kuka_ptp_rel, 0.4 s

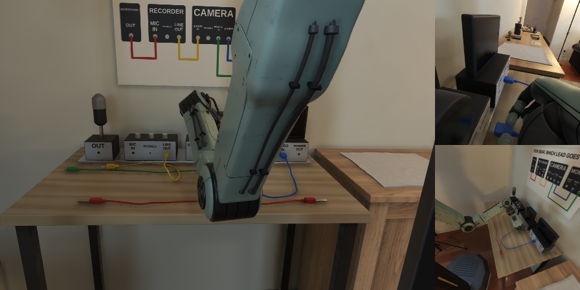R joints 56 26 86 -45 -95 105, 299 -606 829, 11 -46 -88, -95 -30 3, 6, tips 24 38 129, 25 71 131, 8 54 75, -13 52 67. Torso joints 565. Base. Camera 60 289 1163, 32 -90 -30, -94 -34 3

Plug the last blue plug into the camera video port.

PTP_REL {A1 0.58, A2 1.34, A3 -1.62, A4 1.50, A5 0.39, A6 -1.96}
GRIP(0.0)
